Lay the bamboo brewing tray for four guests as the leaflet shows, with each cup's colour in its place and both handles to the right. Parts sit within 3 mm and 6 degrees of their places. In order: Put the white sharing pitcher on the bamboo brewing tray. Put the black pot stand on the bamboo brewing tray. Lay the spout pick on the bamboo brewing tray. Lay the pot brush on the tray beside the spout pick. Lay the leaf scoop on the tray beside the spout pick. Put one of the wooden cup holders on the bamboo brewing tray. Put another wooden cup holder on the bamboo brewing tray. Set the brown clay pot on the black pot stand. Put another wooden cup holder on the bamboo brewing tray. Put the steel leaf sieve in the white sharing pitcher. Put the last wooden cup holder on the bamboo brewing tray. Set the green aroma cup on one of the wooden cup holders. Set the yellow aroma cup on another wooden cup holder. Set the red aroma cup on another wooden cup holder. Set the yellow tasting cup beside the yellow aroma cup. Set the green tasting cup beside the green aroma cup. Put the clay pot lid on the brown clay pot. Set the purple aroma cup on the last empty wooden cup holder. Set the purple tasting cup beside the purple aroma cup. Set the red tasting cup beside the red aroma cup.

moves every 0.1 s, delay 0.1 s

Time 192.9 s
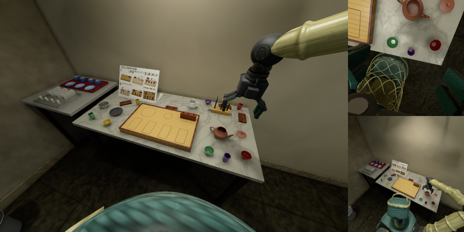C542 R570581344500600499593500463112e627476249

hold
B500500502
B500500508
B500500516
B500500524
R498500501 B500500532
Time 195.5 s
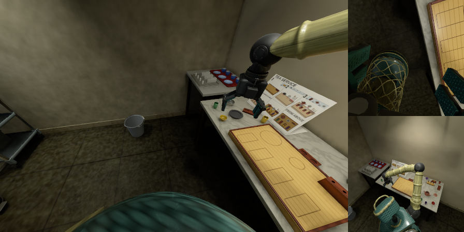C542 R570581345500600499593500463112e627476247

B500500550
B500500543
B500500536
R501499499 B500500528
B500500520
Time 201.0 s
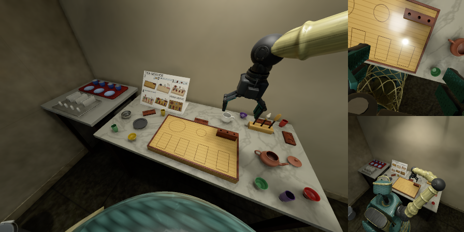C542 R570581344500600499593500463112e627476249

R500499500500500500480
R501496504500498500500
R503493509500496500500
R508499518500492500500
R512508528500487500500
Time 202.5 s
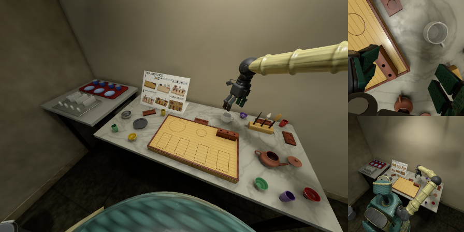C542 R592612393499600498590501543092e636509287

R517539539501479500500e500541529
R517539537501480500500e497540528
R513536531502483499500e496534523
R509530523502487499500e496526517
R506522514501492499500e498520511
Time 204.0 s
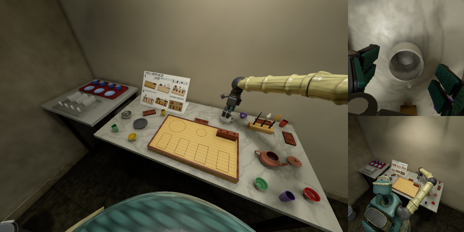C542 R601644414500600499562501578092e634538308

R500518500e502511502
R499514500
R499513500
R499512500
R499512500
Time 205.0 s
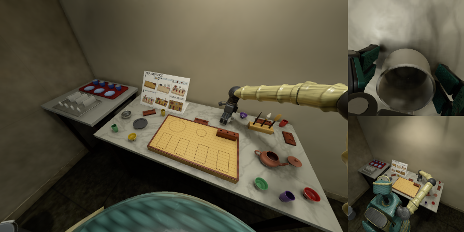C542 R601658414500600499561500579092e633546311

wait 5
R500499500500500500469
hold
R500500500
hold
hold
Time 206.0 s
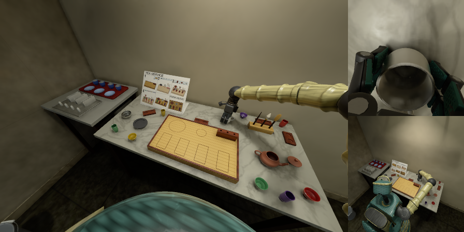C542 R601658414500600499562501579070e633546311

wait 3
R500493500
R499485499
R496473497e503486492
R490465493500501500500e503481490
R477462485500502500500e500472488
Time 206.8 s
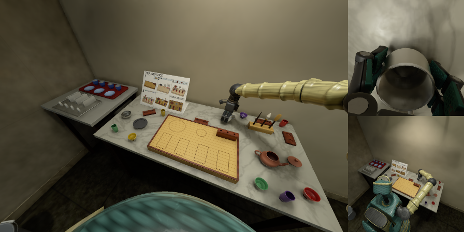C542 R601652413500600499562500579070e634542309

R463465476500503500500e497467488
R454473469500503500500e494468490
R450483465499504500500e492472492
R448492464499505501500e489477496
R447497464499504501500e486479499
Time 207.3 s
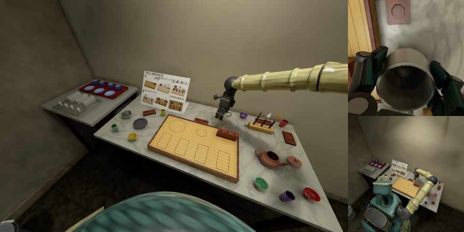C542 R581636400501600501566499575070e632526303

R447502465499504501500e483482503
R448506466499504500500e481485506
R456510471499504500500e481490508
R465513476499503501500e484495508
R477513485e490500507
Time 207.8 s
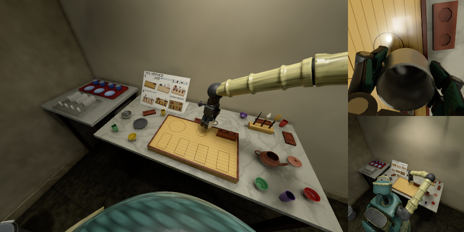C542 R554637381501600500572499570070e622516305

R488512493e494503506
R495507497e497502504
Re500501501
hold
hold
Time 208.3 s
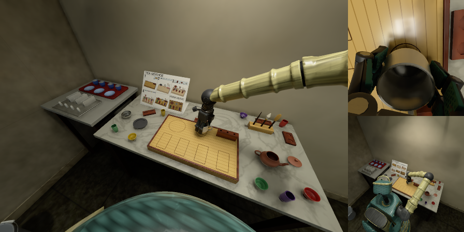C542 R547642376500600499573501569070e619516307

R500504500
R499509500
R499510500
R500508499500501500500
R501506499
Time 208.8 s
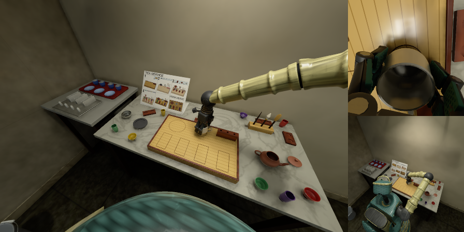C542 R547645376500600499573501569070e618518309

R501505499
R500503500
hold
R499500500
R499500500
R499500500500500500514
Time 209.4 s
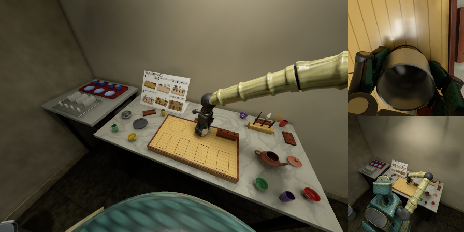C542 R547648376500600499573501568070e618518309

hold
hold
hold
hold
hold
R500494500
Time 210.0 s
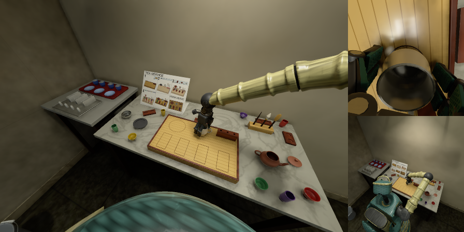C542 R547648376500600499573501568084e618518309

R500486500e503495495
R499476500e504491491
R499470500e503487489
R493467502500501500500e498485491
R484469504500503500500e490485497
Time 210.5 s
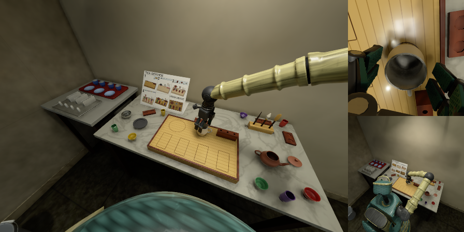C542 R546636377500600500573501568084e619514306

R467479509500506499500e475489509
R452489514500509499500e462494519
R444498515499511500500e454499524
R443501516500512500500e452501524
R443503516501512500500e450504524
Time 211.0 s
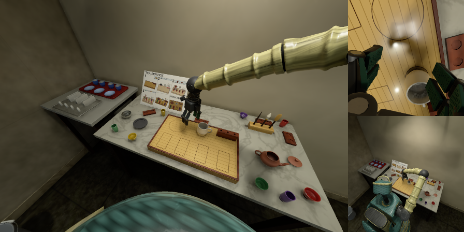C542 R524628383501600499583500556084e604509311

R446504515501511501500e455507521
R465504509500506501500e480513515
Re508520509
R502500500e522524506
Re523525506
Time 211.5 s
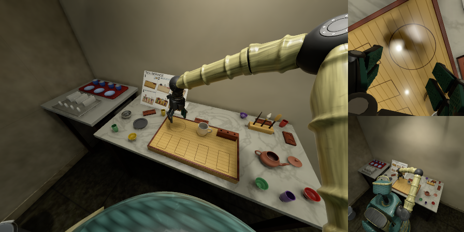C542 R506630387501600499589500545084e588515321

Re521526506
Re519527506
Re518529506
R502500500e517530506
Re516530505
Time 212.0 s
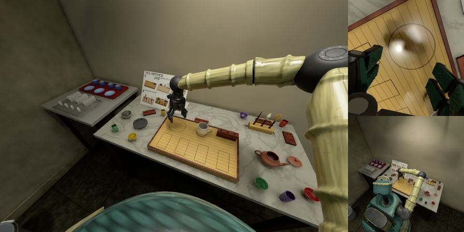C542 R506630388500600499589500545084e599530325

Re514530505
R498501500500501500460e510531506
R478504506500505500460e486523513
R455508512500509499460e460512519
R441511515500511499500e445507521
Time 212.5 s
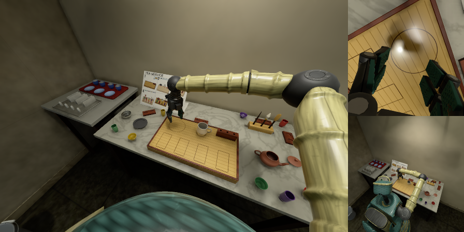C542 R499631390500600499591501540052e602545329

R440513516501512500500e443508519
R444514515501512500500e444511516
R445515515501512500500e445520515
R443517515501511500500e446525512
R444518514501510500500e445521508
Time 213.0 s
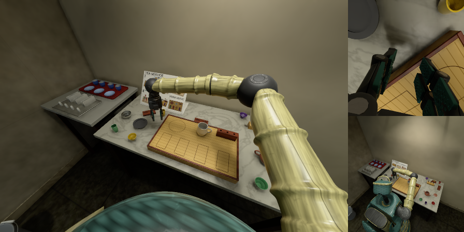C542 R465639399501600498599499517042e566556340

R453517512501509501500e451517505
R464516509501507501500e463515502
R478515506501505500500e475513501
R488513503
R495508501
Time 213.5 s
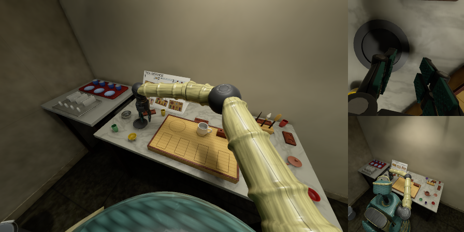C542 R448647403501600498600499506042e549563341

hold
R500500500501500501500
hold
hold
R499504501
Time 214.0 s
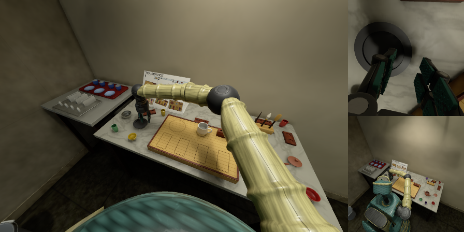C542 R448649403500600499600500506042e547564341

R499508502
R499512502
R499513501
R499512500
R500509500
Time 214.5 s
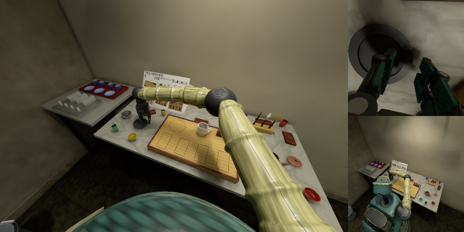C542 R447654404500600499600500506042e546566342

R500505500
hold
R499499500
hold
hold
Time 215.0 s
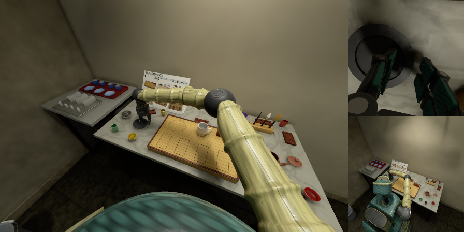C542 R447656404500600499600500506042e545568342

R501500500
hold
R501500501
hold
hold
hold
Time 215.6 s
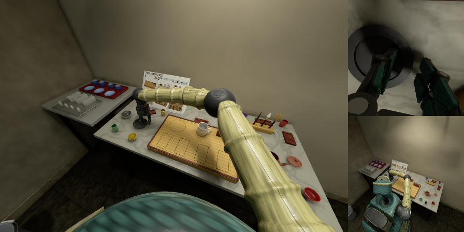C542 R447656404500600499600500506042e545568342

R500500499500500500470
hold
hold
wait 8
R499500500
Re500503500
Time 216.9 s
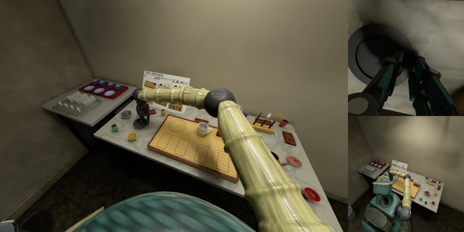C542 R447656404500600499600500506021e545568342

hold
hold
R500493500
R502485500
R511477498e516486499
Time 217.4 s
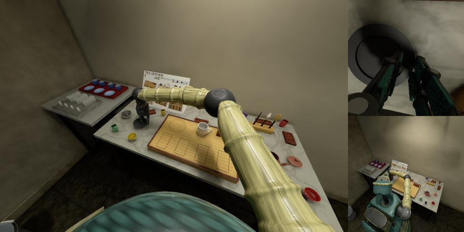C542 R447654404500600499600500506021e545567341

R524471495e528482500
R540472493e543478498
R552474492e552478496
R558478490e559480492
R561482490e559482489
